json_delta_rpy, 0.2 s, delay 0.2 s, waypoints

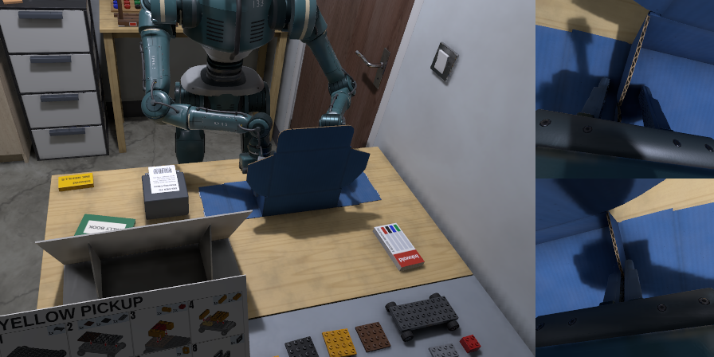R 474 32 41, 29 1 -96, 5 -100 0, 2. L 459 270 18, 43 2 -90, 5 -100 0, 44. Base. Camera 1380 -254 926, -71 24 -66, 22 97 12

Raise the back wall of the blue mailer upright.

{"right": {"position": {"x": 2.5, "y": -0.3, "z": -11.9}, "rotation": {"roll": -0.4, "pitch": 1.1, "yaw": 0.3}, "grip": 0.00}, "left": {"position": {"x": -1.9, "y": 0.4, "z": -14.0}, "rotation": {"roll": 0.4, "pitch": 1.2, "yaw": 0.4}, "grip": 0.00}, "base": {"forward": -0.2, "left": 0.0, "turn_left": 0.0}}
